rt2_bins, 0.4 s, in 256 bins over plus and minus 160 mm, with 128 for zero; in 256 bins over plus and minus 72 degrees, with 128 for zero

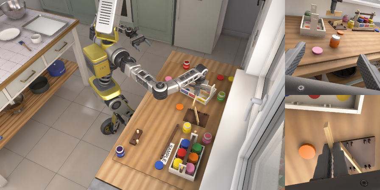R 364 -544 138, 0 0 -100, 54 -84 0, 5. L 335 7 203, 3 -98 -17, -100 -4 0, 90. Base. Camera -510 -1259 1328, 36 57 -74, 82 -57 -4

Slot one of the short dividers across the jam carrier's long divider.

0 202 157 129 128 128 107 255 128 128 128 128 128 128 46 128 128 128
